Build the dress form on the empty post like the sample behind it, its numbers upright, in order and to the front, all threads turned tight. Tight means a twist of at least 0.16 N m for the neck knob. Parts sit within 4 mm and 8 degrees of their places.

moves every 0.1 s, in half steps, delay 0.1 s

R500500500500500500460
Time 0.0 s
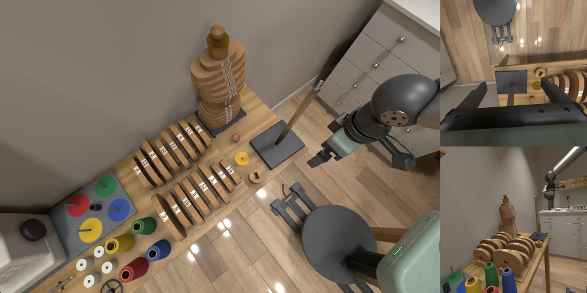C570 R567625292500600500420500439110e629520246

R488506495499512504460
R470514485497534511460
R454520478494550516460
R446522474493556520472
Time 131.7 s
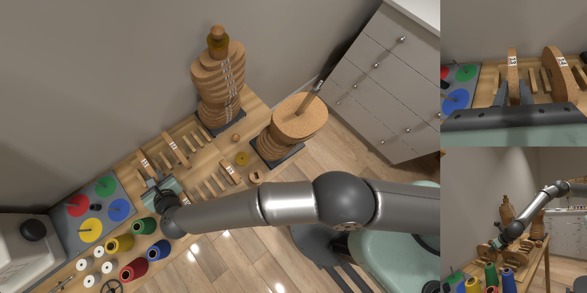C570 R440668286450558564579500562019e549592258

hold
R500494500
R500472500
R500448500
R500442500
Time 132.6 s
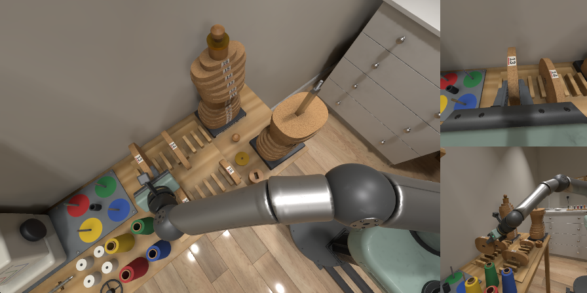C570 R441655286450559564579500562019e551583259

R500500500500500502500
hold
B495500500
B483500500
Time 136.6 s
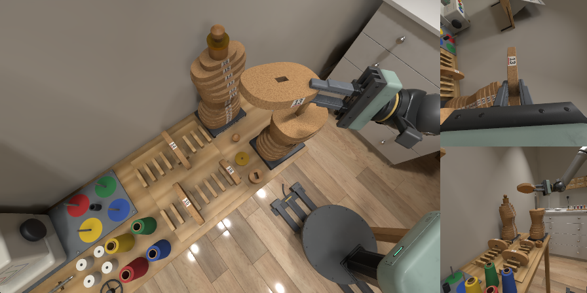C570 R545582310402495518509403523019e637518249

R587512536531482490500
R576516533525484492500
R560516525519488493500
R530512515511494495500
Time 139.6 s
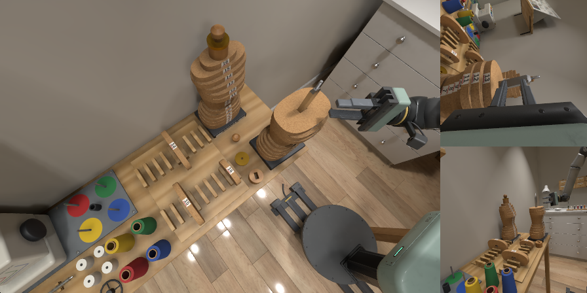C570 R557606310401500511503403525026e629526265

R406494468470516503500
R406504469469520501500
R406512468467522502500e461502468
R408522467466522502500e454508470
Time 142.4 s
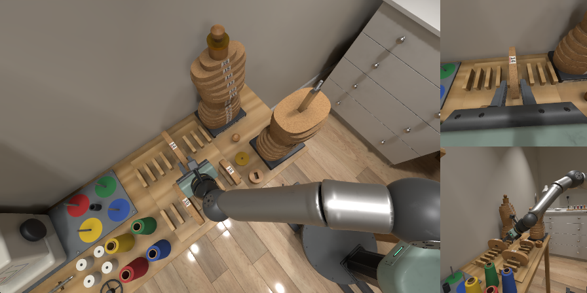C570 R465665298451559564579500561026e571582253

R477528530
R480526528
R488516517
R494504508500500500474
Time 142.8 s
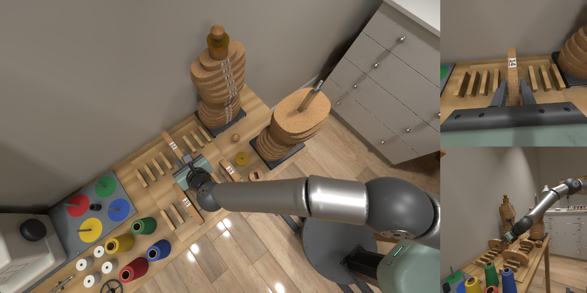C570 R462669302451559564579500561026e570591255

hold
hold
hold
R500496500
R500464500
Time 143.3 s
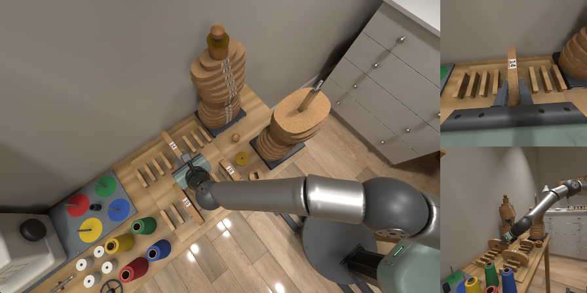C570 R462669303451559564579500561020e570592255

R502426501502500500500
R513402503508496500500
R526396504515490501500
R541398506525484500500
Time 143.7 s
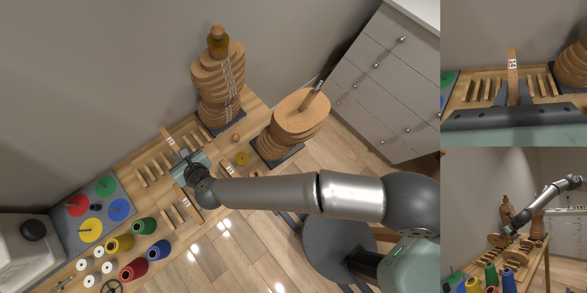C570 R464650303448555566577496564020e574575256

R557404513533482498500
R563408515536478497500
R568410516538476497500
R572414515542476496500
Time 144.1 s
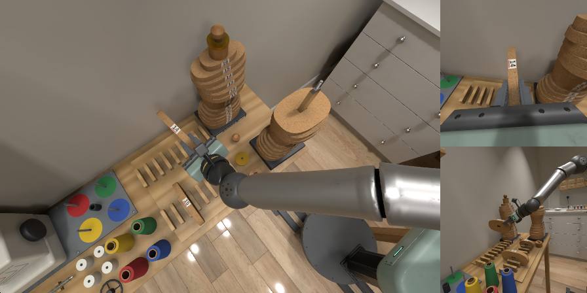C570 R476631306439540568567480572020e586552252

R572418515542476496500
R572420515542476496500
R574420515542474496500
R573422513542474494500
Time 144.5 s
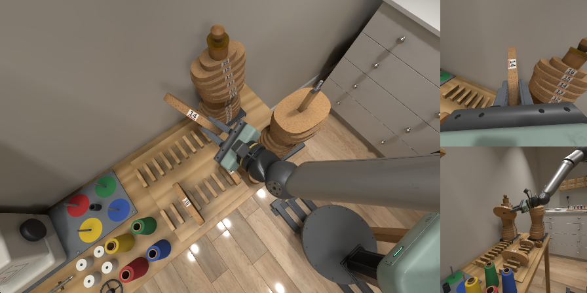C570 R493613309427520565552454572020e601537253

R575426511542474494500
R577428510542474496500
R580430509542474496500e569458495
R582434509542474494500e570462491
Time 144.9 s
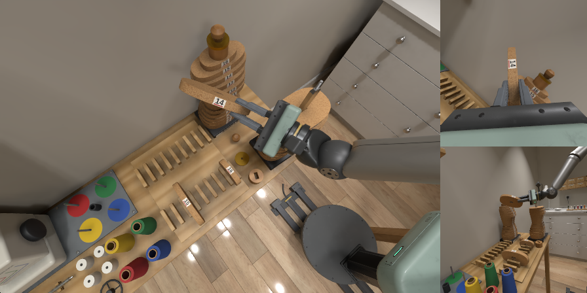C570 R510596311415504553535430562020e617526252

R584436508542474494500e570466491
R591442509542474494500
R595450508542474494500
R596466512541474492500
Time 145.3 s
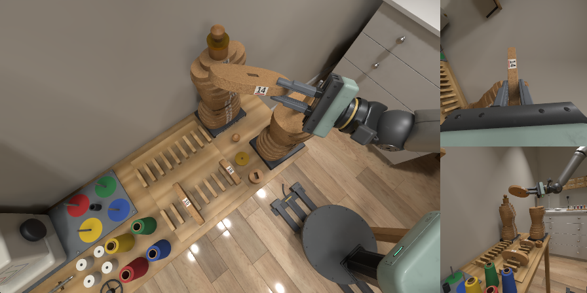C570 R533582312405494532519410540020e633519250

R596482515541474490500
R598500521542474488500
R597516526540474488500
R583524527534478489500
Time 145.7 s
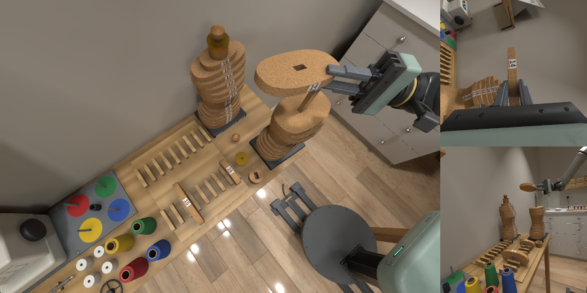C570 R553581315401496513506401516020e640518253

R564526526527484491500
R535516516515490494500
hold
hold
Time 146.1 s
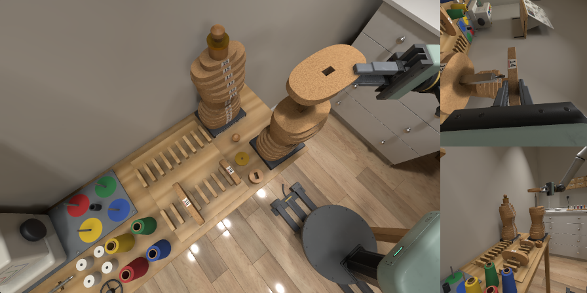C570 R564585319400501502499400500020e641520258

hold
hold
hold
R500528500
R502554500500502502500
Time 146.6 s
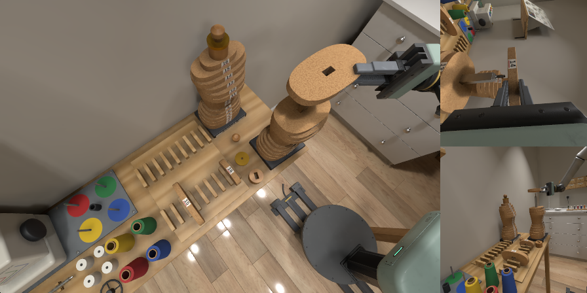C570 R564586319400501502499400500020e640521260

R500558502
R502552500500500500500
R500560500e470526538
R500568500
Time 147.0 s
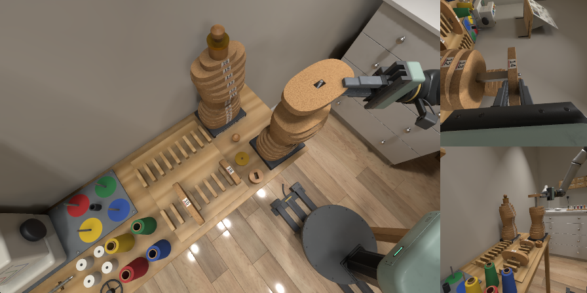C570 R564601319400500503500400500020e634526268

R500566500
R502554500500500500510
R500530500500500500507
hold
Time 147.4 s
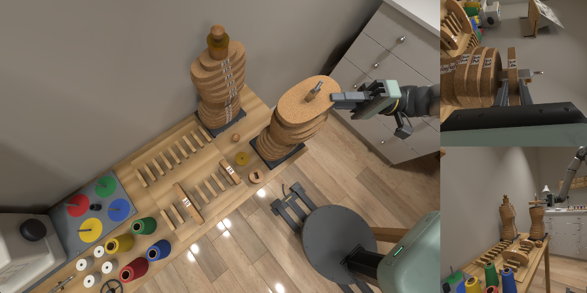C570 R564612319400500503500400500027e630532276

R500500500
hold
hold
hold
R536498497
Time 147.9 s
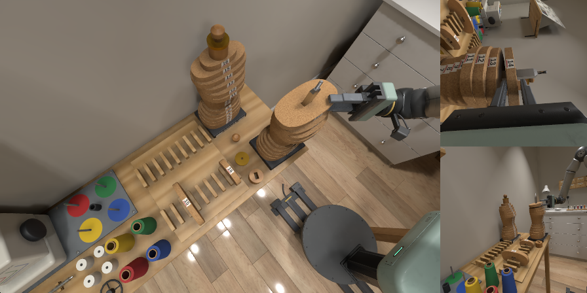C570 R564612319400500502500400500027e630532276

R562494493498500499500
R528470479485502498500
R468448462472504496500
R429452456468508497500
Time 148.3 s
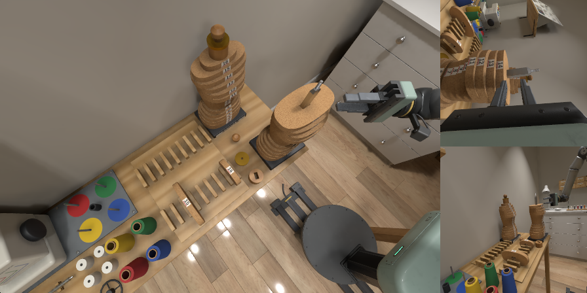C570 R568606315400502504498401511027e635526269

R414470461468512497500
R407484463468514497500
R404494462467516498500
R405506464467518498500
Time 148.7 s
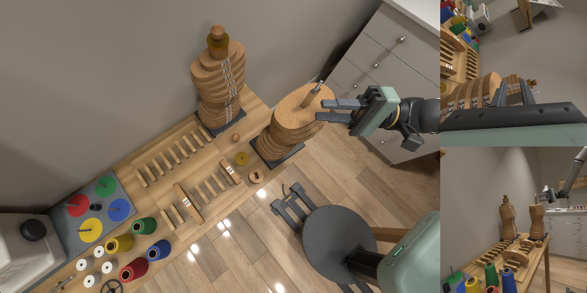C570 R548602306401506513499407536027e633522258

R407516463465520498500e460504473
R410528460463524499500
R412538460465526498500
R418548460463528499500
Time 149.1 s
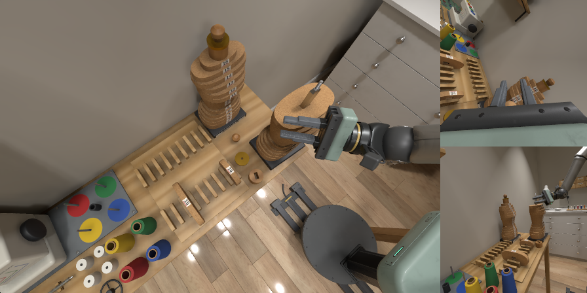C570 R526608296405514529508422562027e623523253

R424554457463528499500
R428560452463526499500
R434566450463526499500
R439568451465528498500
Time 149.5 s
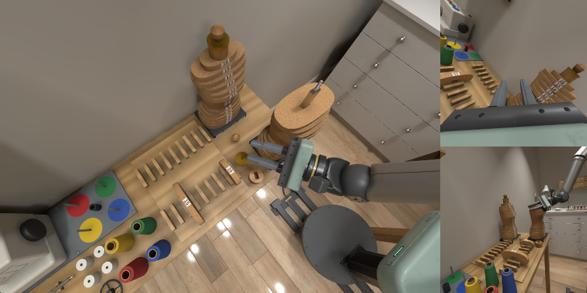C570 R512620287412523541520440578027e610530250

R442568448465530500500e431542472
R446570447466530502500e431546470
R448570447467530502500e433550471
R449570444468532504500
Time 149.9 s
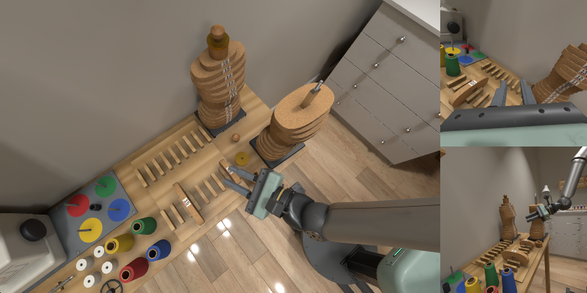C570 R497638274424536554542465584027e595540244

R453572442468532504500
R455572441470534503500
R457570441470536503500
R458570438470536503500
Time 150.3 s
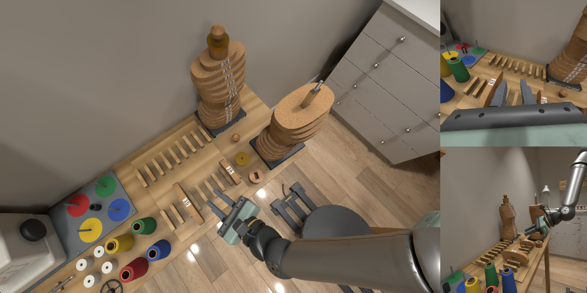C570 R487654260438548562564486575027e581554238

R461570440470534503500
R464562445474530504500
R473546457480524503500
R486524477490514500500
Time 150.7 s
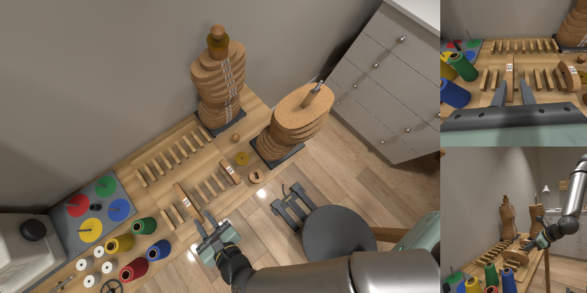C570 R480665250450558564578499562027e572569233

R497508495
hold
hold
R489512515
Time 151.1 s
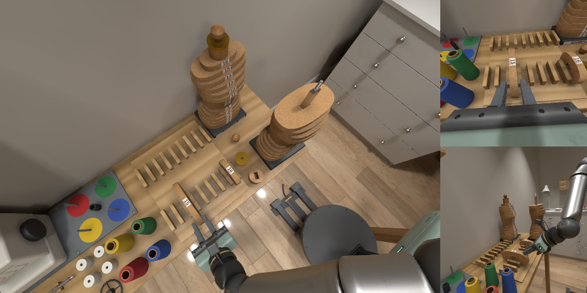C570 R480666249451558565580500561027e571570233

R478524528498498500500
R473530533
R477526530
R486518518
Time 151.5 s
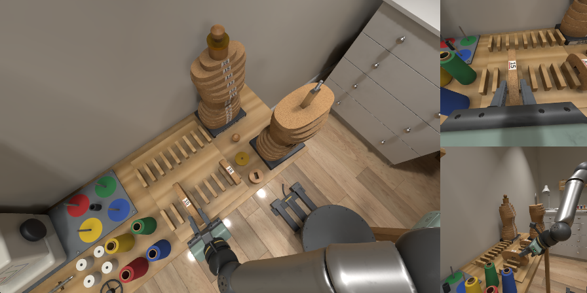C570 R475672256451559564579500561027e569577236

R496506507500500500474
R498500500
hold
hold
